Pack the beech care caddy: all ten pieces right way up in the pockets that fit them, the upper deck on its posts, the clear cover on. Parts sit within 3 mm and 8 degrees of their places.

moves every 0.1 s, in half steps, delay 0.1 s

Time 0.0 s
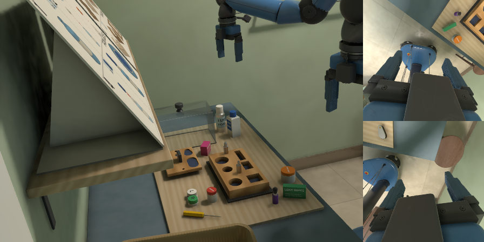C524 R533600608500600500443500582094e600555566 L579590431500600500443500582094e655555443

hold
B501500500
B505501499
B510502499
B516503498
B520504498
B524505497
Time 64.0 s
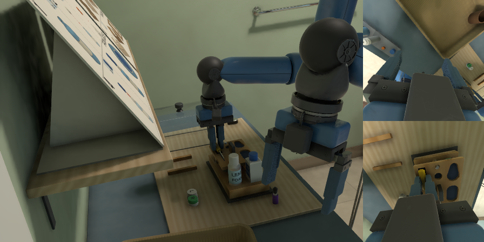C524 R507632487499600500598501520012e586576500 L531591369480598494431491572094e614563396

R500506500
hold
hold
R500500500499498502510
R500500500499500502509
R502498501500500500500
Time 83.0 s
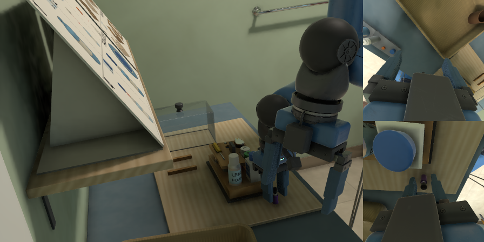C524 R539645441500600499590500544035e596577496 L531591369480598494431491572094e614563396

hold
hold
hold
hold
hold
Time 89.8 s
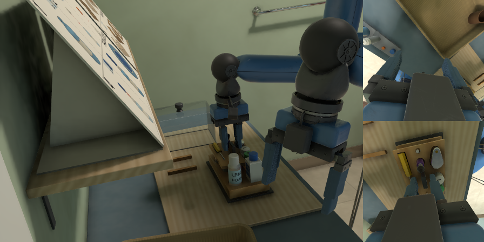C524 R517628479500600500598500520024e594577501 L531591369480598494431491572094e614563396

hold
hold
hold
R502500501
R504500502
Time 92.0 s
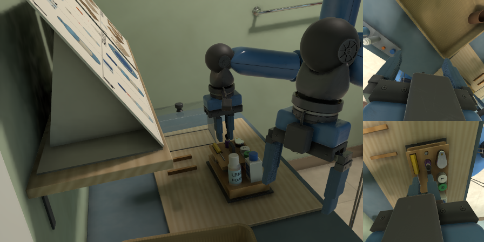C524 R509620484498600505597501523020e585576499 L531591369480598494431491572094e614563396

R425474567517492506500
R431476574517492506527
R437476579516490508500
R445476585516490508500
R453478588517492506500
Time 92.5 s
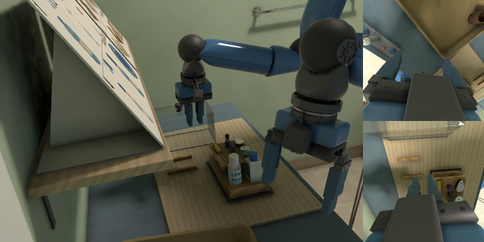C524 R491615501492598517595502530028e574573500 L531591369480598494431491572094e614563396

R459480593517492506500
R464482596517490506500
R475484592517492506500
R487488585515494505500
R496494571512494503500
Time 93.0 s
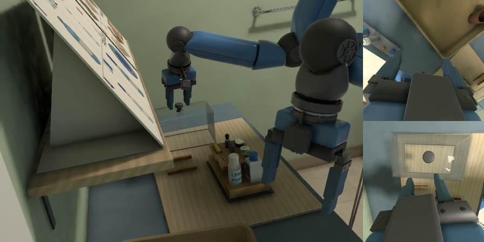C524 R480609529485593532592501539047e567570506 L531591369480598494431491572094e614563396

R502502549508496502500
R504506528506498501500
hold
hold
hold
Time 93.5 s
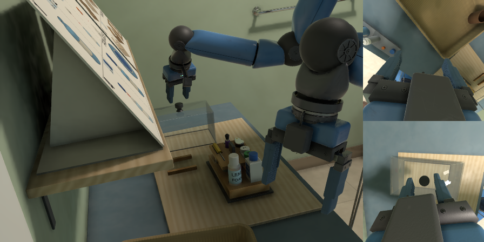C524 R480609539483591537591500542047e568570508 L531591369480598494431491572094e614563396

R500518500499502502500
R500534500
R502538501
R500532500500500500460
R500518500500500500460
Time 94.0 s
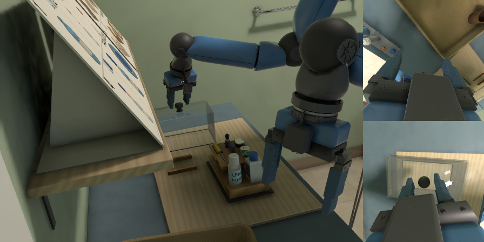C524 R480616539483591537591500541047e569571508 L531591369480598494431491572094e614563396

R501504498500500500460
hold
hold
R500498500500500500468
hold
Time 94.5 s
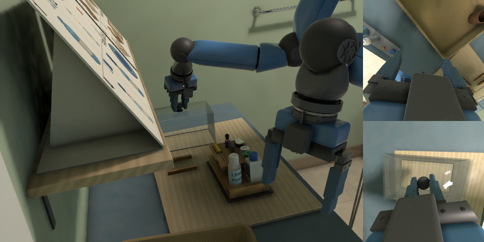C524 R480618539483591537591500541027e569571508 L531591369480598494431491572094e614563396

hold
R500496500
R500482500
R499466493500496500500
R498452471497484497500
R500444447496472494500
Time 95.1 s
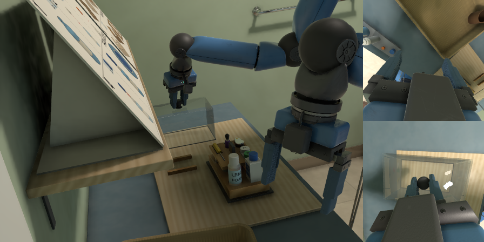C524 R480612536483592535589499546027e569571507 L531591369480598494431491572094e614563396

R503446431494464493500
R510454421493458492500
R518458418494452495500
R524460419494450495500
R531464419494450495500
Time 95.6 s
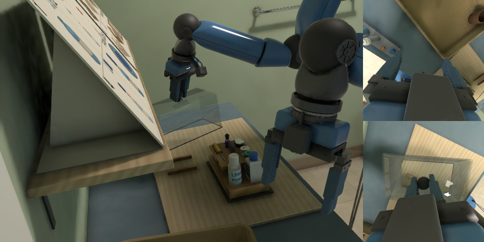C524 R483599515477595521563498578027e572572503 L531591369480598494431491572094e614562396

R534464421495450497500
R538464423496450500500
R542464423497448501500
R550466426497448501500
R552468429497448503500
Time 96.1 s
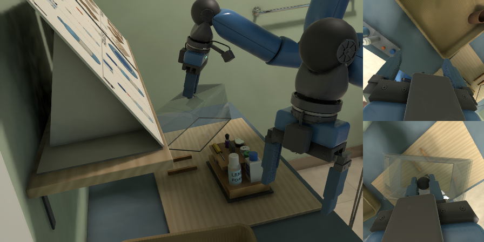C524 R494590494471595505519501598027e580575500 L531591369480598494431491572094e614562396

R555470433497448505500
R561470435498448508500
R564472442498450510500
R567478450499452511500
R562488460500458509500
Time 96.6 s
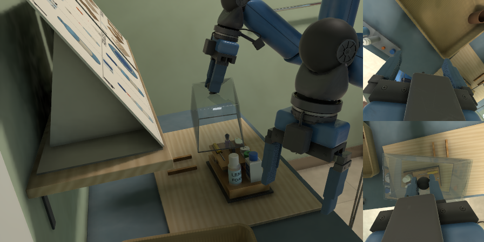C524 R509583478465593489475502597027e589577500 L531591369480598494431491572094e614562396

R553498472498468508500
R534512485499480506500
R515520496
R503514499500498500500
hold
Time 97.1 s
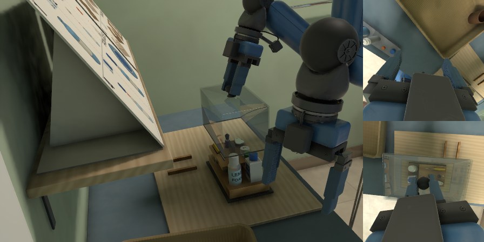C524 R518586473463591482455500590027e602578503 L531591369480598494431491572094e614562396

hold
hold
hold
hold
R504496502
hold
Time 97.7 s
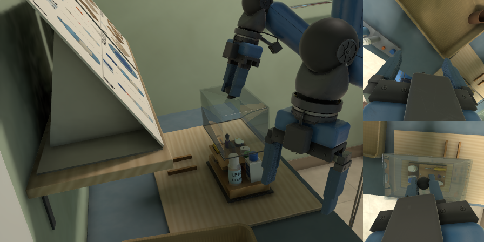C524 R518586473463591482455500590027e602578503 L531591369480598494431491572094e614563396

hold
hold
R500514500
R500534500
R502550501
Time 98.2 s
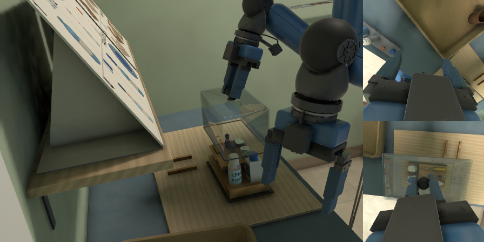C524 R518589473463591482455500590027e605578504 L531591369480598494431491572094e614563396

R504560502
R502562501
R502558501
R502548501
R502534501
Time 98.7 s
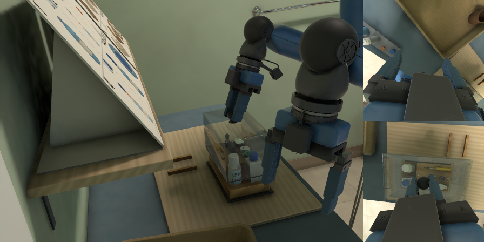C524 R518605473463591482455500590027e611578506 L531591369480598494431491572094e614563396

R503516499
hold
hold
hold
R500500500
R500502500
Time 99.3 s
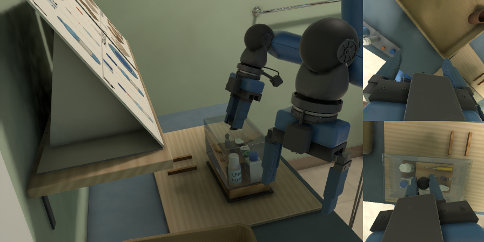C524 R518608473463591482455500590027e613578506 L531591369480598494431491572094e614563396

R502504501
R502508501
R500508500
R500508500
R502508501
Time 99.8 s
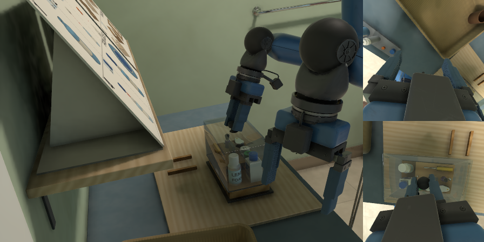C524 R518611473463591482455500590027e614578506 L531591369480598494431491572094e614563396

R502508501
R500506500
R500508500
R502508501
R502508501
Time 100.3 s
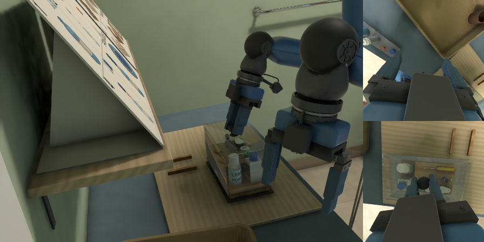C524 R518613473463591482456500590027e614578507 L531591369480598494431491572094e614563396

R502508501
R502508501
R502504501
hold
R500500500
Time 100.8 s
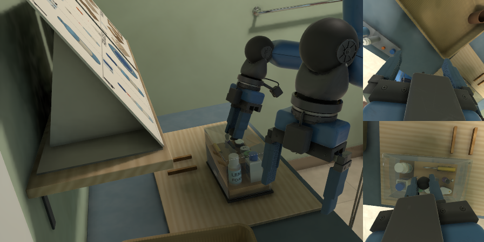C524 R518616473463591482455500589027e615577507 L531591369480598494431491572094e614562396

hold
hold
R500500500500500500510
hold
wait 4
R502492501500500500520
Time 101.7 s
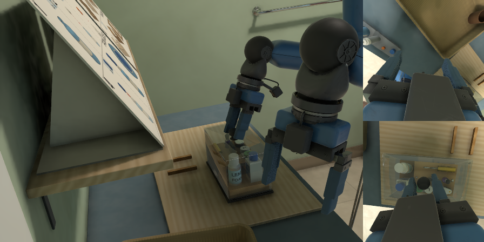C524 R518616473463591482455500589037e615577507 L531591369480598494431491572094e614563396

R502476501
R504456502
R505440503
R519434507
R536434512
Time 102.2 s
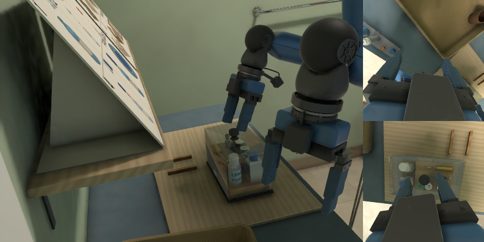C524 R519605474463591482455500590057e614578506 L531591369480598494431491572094e614562396

R546440515
R548452516
R542466515
R530478512
R516488508
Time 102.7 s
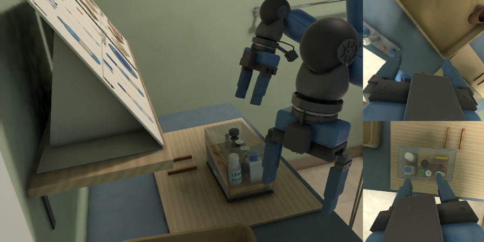C524 R531592478463591482455500590057e620577508 L531591369480598494431491572094e614562396

R505496503
hold
hold
hold
hold
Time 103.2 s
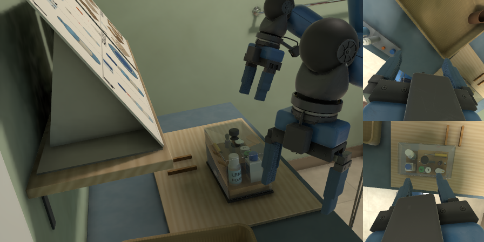C524 R532591478463591482455500590057e621577508 L531591369480598494431491572094e614563396

hold
hold
hold
hold
hold
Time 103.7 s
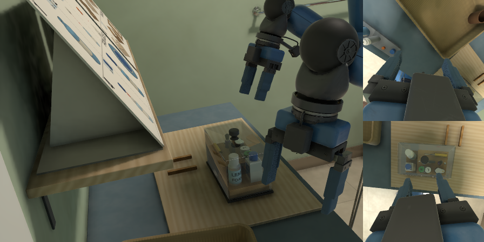C524 R532591478463591482455500589057e621577508 L531591369480598494431491572094e614563396

hold
hold
hold
hold
hold
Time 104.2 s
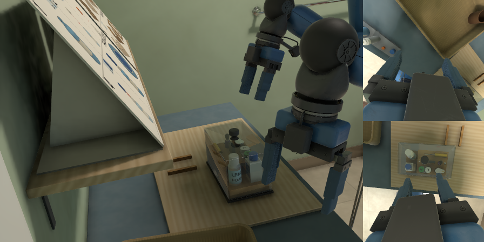C524 R532591478463591482455500589057e621577508 L531591369480598494431491572094e614563396

done
